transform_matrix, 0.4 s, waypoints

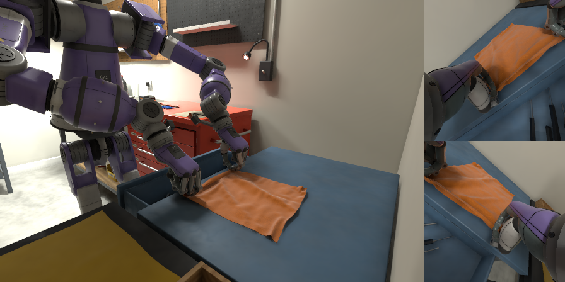R 484 -32 859, 0 0 -100, 99 14 0, 0, tips 16 40 106, 20 51 107, 7 45 63, -10 43 56. L 483 174 862, 0 0 -100, -100 9 0, 0, tips 17 -39 107, 20 -50 107, 7 -45 64, -10 -43 56. Base. Camera 865 -380 1156, -62 73 -28, 76 65 1
right matrix: -0.145 0.989 0.001 0.484 0.989 0.145 -0.001 -0.032 -0.001 0.001 -1.000 0.859; gripper: 0.000; thumb: 0.016 0.040 0.106; index: 0.020 0.051 0.107; middle: 0.007 0.045 0.063; ring: -0.010 0.043 0.056
left matrix: -0.086 -0.996 0.003 0.483 -0.996 0.086 0.003 0.174 -0.003 -0.003 -1.000 0.862; gripper: 0.000; thumb: 0.017 -0.039 0.107; index: 0.020 -0.050 0.107; middle: 0.007 -0.045 0.064; ring: -0.010 -0.043 0.056
base: 0.000 0.000 0.000

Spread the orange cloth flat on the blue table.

right matrix: -0.143 0.990 0.002 0.485 0.990 0.143 -0.001 -0.032 -0.001 0.002 -1.000 0.860; gripper: 0.017; thumb: 0.018 0.024 0.108; index: 0.017 0.069 0.108; middle: 0.007 0.043 0.073; ring: -0.010 0.040 0.066
left matrix: -0.085 -0.996 0.003 0.484 -0.996 0.085 0.003 0.174 -0.003 -0.003 -1.000 0.862; gripper: 0.017; thumb: 0.017 -0.025 0.106; index: 0.017 -0.069 0.108; middle: 0.007 -0.044 0.073; ring: -0.010 -0.040 0.066
